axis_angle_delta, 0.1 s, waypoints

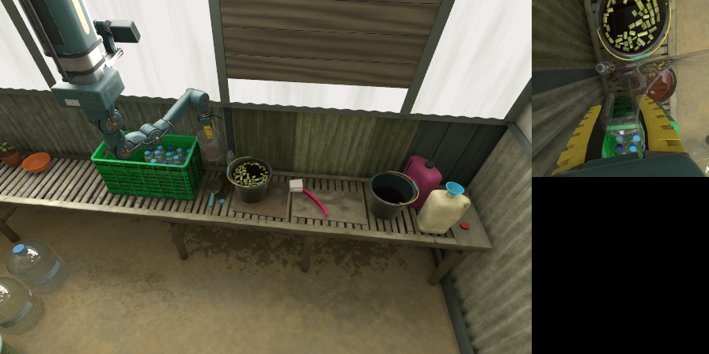R 367 -304 432, 8 -9 -99, -99 -11 -7, 45. Base. Camera -959 -776 1520, 68 9 -72, 12 -99 0

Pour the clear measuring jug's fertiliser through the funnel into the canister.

position: -0.1 0.0 0.2; rotation: 0.00 0.51 0.86 1.0; gripper: 3.4
base: 0.0 -6.2 0.1
